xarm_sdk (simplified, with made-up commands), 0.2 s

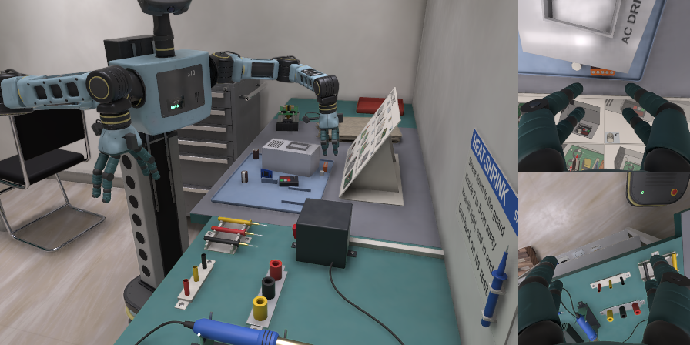R 380 -425 219, 0 0 -100, 0 100 0, 112, tips 19 -66 131, 19 66 131, -19 66 131, -19 -66 131. L 507 316 91, 11 6 -99, -40 92 1, 51, tips 19 34 131, 19 -33 131, -19 -34 131, -19 34 131. Base. Camera 1098 -873 602, -55 72 -42, 80 60 -2
right.set_servo_cartesian([380.1, -424.7, 218.7, 179.9, -0.1, -180.0])
right.set_gripper_position(850)
right.move_thumb(18.6, -65.9, 131.2)
right.move_index(18.6, 65.7, 131.2)
right.move_middle(-18.6, 65.7, 131.2)
right.move_ring(-18.6, -65.7, 131.2)
left.set_servo_cartesian([507.3, 315.9, 90.9, 179.5, 7.3, -156.6])
left.set_gripper_position(386)
left.move_thumb(18.7, 33.6, 130.8)
left.move_index(18.6, -33.3, 130.7)
left.move_middle(-18.6, -33.7, 131.2)
left.move_ring(-18.6, 33.8, 130.8)
base.move(0.0, 0.0, 0.0)

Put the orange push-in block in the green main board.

right.set_servo_cartesian([379.6, -424.4, 219.1, 179.9, -0.2, -180.0])
left.set_servo_cartesian([509.8, 315.1, 71.4, 180.0, 7.8, -157.1])
left.set_gripper_position(390)
left.move_thumb(18.7, 33.5, 130.8)
left.move_index(18.6, -33.6, 130.8)
left.move_middle(-18.6, -34.1, 131.2)
left.move_ring(-18.6, 34.2, 130.9)
